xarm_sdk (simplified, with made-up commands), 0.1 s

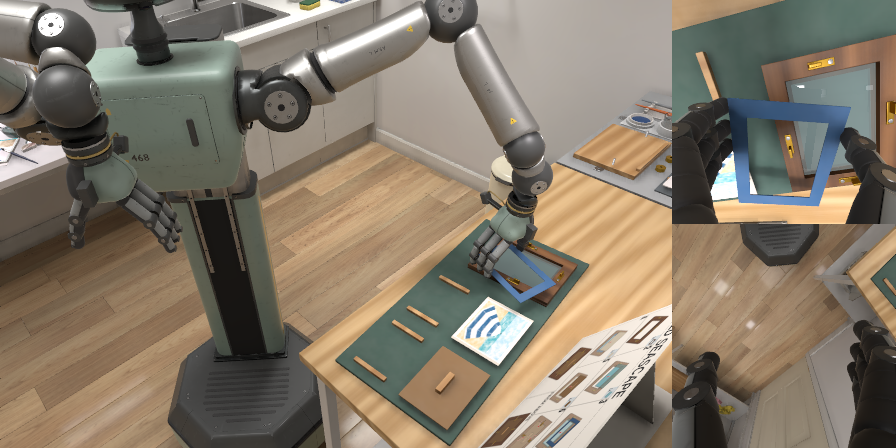R 411 3 400, 0 0 -100, 0 100 0, 126, tips 0 -75 145, 23 74 147, 0 74 147, -23 74 147. L 167 696 76, -8 -10 -99, -49 87 -5, 106, tips 0 65 144, 23 -58 147, 0 -58 147, -23 -58 147. Base. Camera 1032 339 904, -78 -1 -63, 3 100 -6
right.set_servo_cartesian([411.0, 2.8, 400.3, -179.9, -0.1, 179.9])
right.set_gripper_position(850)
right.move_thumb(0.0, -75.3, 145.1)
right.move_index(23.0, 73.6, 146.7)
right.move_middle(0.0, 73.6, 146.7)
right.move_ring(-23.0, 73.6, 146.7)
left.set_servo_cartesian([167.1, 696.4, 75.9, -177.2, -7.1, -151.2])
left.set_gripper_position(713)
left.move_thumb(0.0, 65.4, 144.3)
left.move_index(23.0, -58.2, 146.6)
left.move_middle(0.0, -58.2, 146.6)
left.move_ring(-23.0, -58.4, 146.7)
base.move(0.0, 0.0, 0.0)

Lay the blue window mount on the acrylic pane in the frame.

right.set_servo_cartesian([411.0, 2.9, 400.2, -179.8, -0.1, 180.0])
left.set_servo_cartesian([140.0, 736.6, 77.6, -178.2, -8.4, -139.1])
left.set_gripper_position(613)
left.move_thumb(0.0, 56.6, 145.8)
left.move_index(23.0, -54.2, 147.2)
left.move_middle(0.0, -53.5, 147.3)
left.move_ring(-23.0, -54.3, 147.4)
base.move(-0.1, 0.1, 0.0)
